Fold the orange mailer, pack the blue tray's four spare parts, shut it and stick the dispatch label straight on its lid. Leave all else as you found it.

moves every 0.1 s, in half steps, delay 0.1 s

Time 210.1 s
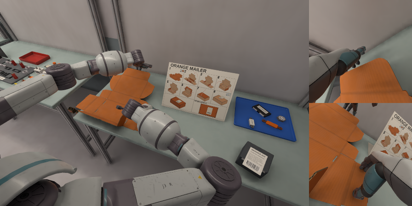C545 R478683400500600500553500585078t521509654i530607655m506607654e542625291 L460667506473596508490506401000t583382598i533399630m507395638e374605416

Rt503497500 L481488463498496498500
Rt503496500m500506502 L484466466495494497500
L489442469491492497500e470468513
Ri501505499 L488430468489492498500e474462513
L485420462488496502500e471458511
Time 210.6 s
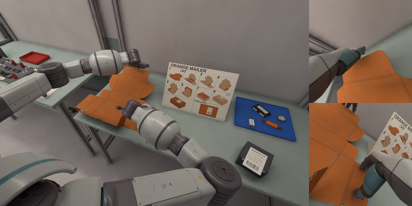C545 R478683400500600500553500585079t521508653i530607655m506607654e542625291 L456661497475597506494504400000t583382598i533399630m507395638e362604419

Rm501507502 L478418455487502506500e468456512
Rt504496500i500498500 L471412438489502504500e451458512
Ri499496501 L464410421489500498500e431466512
Rm501508503 L458414408492500491500e423474511
R495544497496500503500m501509503 L454426400492500489500e418482508
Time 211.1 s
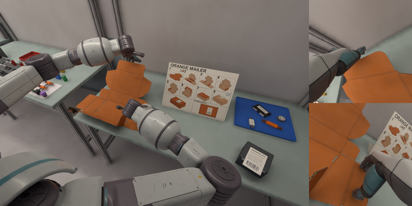C545 R478683401500600500552500585081t521507653i531611654m506607654e542625292 L449638481475597499494497400000t583382598i533399629m507395638e350594423

Ri499496500 L452438395492500489500e424486505
R497546496m501509503 L451448391490502490500e417468502
Ri499496500m501510503 L448460387490504488500e406442498
Rt504497501i499496500 L443474382490508488500e406452494
L441494380488514490500e407486490
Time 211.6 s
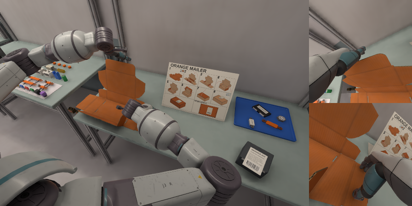C545 R478683401500600500553500585080t521507653i530609654m506606654e542625291 L436621452487599496491494401000t583382598i533399629m507395638e327586424

Rm500511503 L443514380486520490500e412516487
L444532388483528493500e410528483
Rt504496500m500511503 L445552394479534495500e417540480
Rt505495500i501500500 L455572416476542502500e430544480
L468590443473548509500e444548481
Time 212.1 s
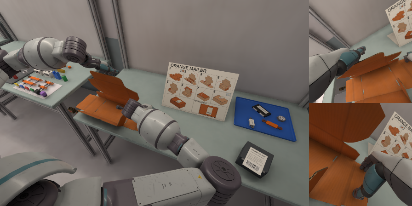C545 R478683400500600500552500585078t521509654i529607654m506607654e542625291 L421625420494599488470487406000t583382598i533399629m507395637e303589420

R498546498m500511502 L481604473471546511500e465548484
Ri500501500 L491612495474538513500e486560488
Rt505494500i500502500m500512503 L503624516480526512500e501570492
L512630534489516506500e505568491
L523622553503508495500e500558490
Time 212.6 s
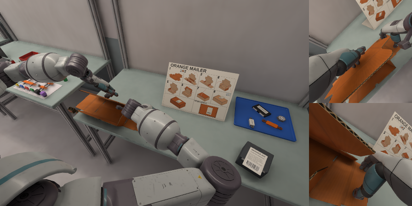C545 R478683400500600500552500585078t521509653i530607654m506608654e542625291 L415650411478594474441466427000t583382598i533399629m507395637e296603416

Rm500513503 L527610562514502487500e489554486
Rt505494500 L523584553518500485500e483544485
L514560536516500485500m500499501e483532485
L509536519e488516492
Rm500514502 Lm500497502
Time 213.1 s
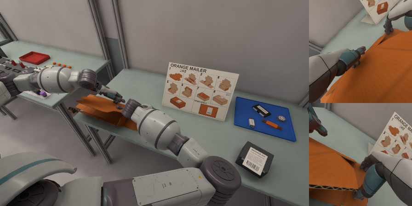C545 R478683400501600500552500585079t521508653i530608654m506607654e542625291 L420673423485597483436477426000t583382598i533399629m507397636e295615413

L503512504500500500500i500500501m500498502
Rt505493500
Rm500514502
hold
Rm500515502 L500502502496500503500
